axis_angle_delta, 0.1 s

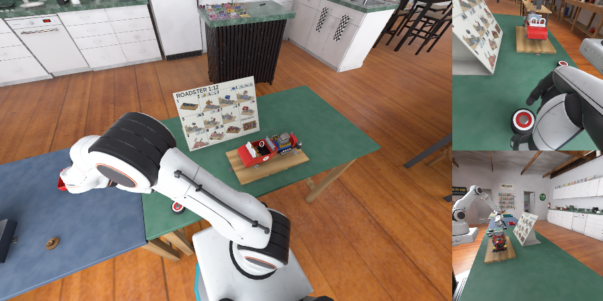R 508 261 37, 43 -19 -88, -40 -92 0, 45, tips 22 20 177, 21 112 178, 9 62 106, -14 57 94, -31 55 85. Base. Camera 10 129 733, 56 -24 -79, -39 -92 0

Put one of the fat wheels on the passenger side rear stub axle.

position: 0.0 0.0 -1.3; rotation: 0.63 0.33 0.70 0.2; gripper: 3.8; thumb: 0.0 0.6 0.0; index: 0.0 -0.5 0.0; middle: 0.0 0.0 0.0; ring: 0.0 0.0 0.0; little: 0.0 0.0 0.0
